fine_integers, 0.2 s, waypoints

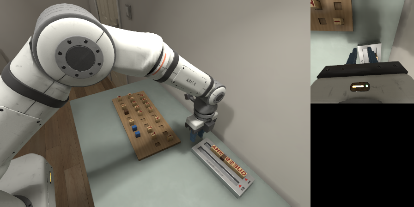R 698 -26 923, 1 0 -100, 100 5 1, 32. Base. Camera 360 -267 1417, 39 65 -65, 87 -50 1
69782,-2600,92313,21624,22665,92,3184,0,0,0

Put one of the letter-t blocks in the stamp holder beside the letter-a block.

65817,1411,92284,22070,22338,18,3184,-21,1,0
